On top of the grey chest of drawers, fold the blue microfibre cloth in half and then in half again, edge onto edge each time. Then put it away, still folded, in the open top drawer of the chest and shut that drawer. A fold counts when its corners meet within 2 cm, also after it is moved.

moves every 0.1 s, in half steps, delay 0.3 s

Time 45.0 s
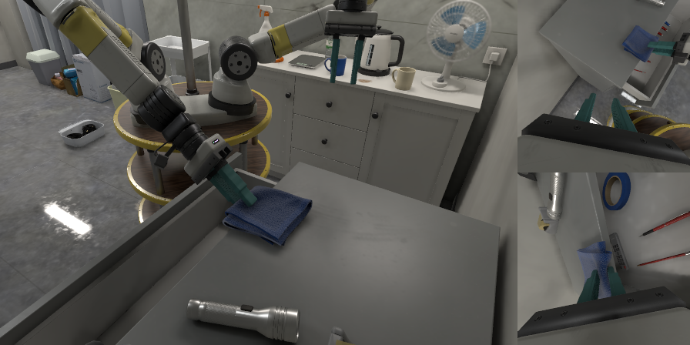C534 R495618388567561457448579533021e389521450 L550574448493594466402500519036e574550547

hold
L497498501500502500500
R498498504500500500493
R498498504500500500493
R497498501500500500494
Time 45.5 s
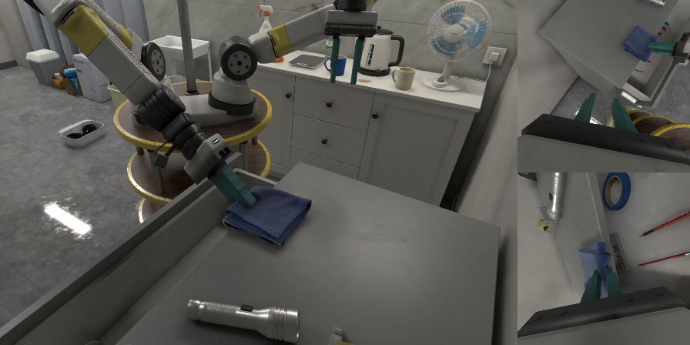C534 R495618388567561457448579533014e389521450 L550574448494594466402500519036e574550547

R497500501500500500494
R497500501500500500495
hold
hold
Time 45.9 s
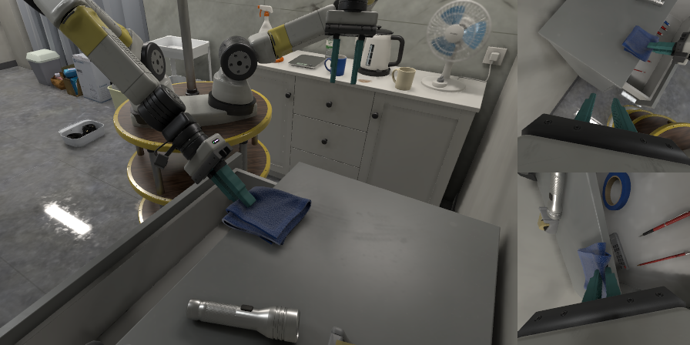C534 R495618388567561457449579533010e389521450 L550574448493594466402500520036e574550547

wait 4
R499488502
R503476499
R506460496
R507446495503498504500
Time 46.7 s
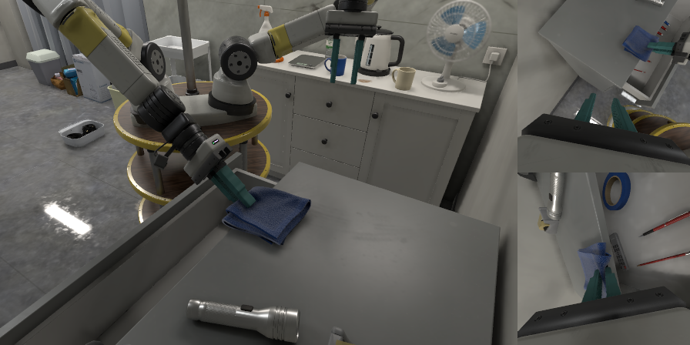C534 R495618388567561457449579533010e389522450 L550574448493594466402500520036e574550547

R504436497506492510500
R502430501507484517500
R494432504511478523500
R487436504511472528500
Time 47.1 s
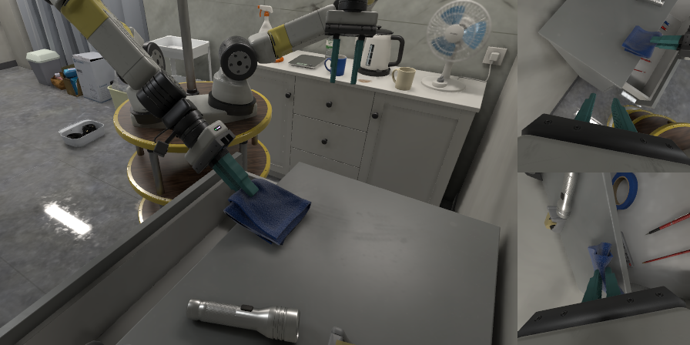C534 R497610387567562458448579533010e392516455 L550574448493594466402500520036e574550547

R479452501507468530500
R471472499506468532500
R467486499503468533500
R465492498502466532500
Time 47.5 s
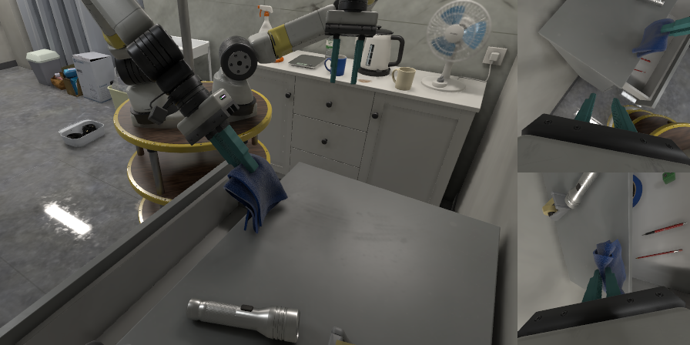C534 R496596387561574473431567529010e400507464 L550574448493594466402500520036e574550547

R465494498500464531500
R464494495499464533500
R464496495499466533500
R466494496500466531500
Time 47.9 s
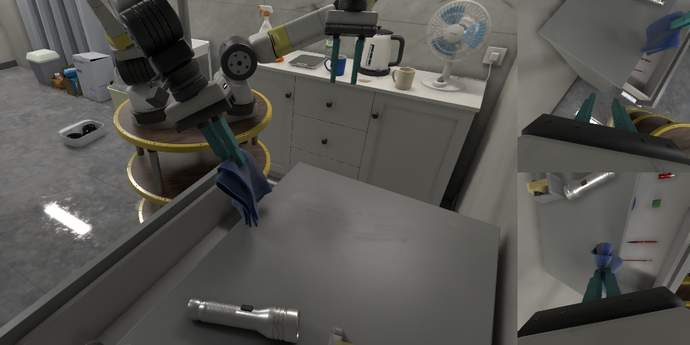C534 R489591385545589490411545507010e406509462 L550574448493594466402500520036e574550547

R465494498500466531500
R463496497499466533500
R467496494497466532500
R470498494493468532500
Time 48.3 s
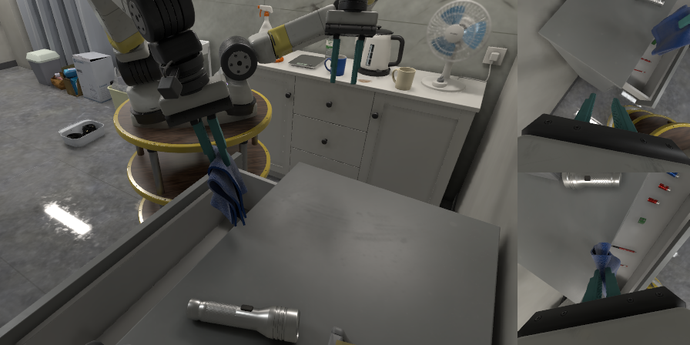C534 R482590384524597498404523483010e413513457 L550574448493594466402500520036e574550547

R471502492486470531500
R474502489480470530500
R476504486476472530500e518492514
R476506486476472530500
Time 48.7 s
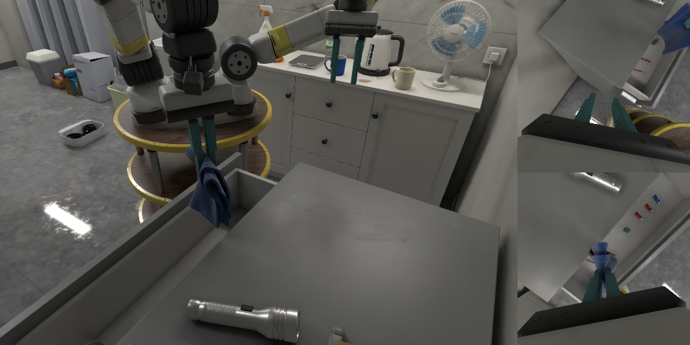C534 R475590382500600498409500459010e420517454 L550574448493594466402500520036e574550547

R476508486476472530500
R478506486474472529500
R477506488474472529500
R475506487477474528500
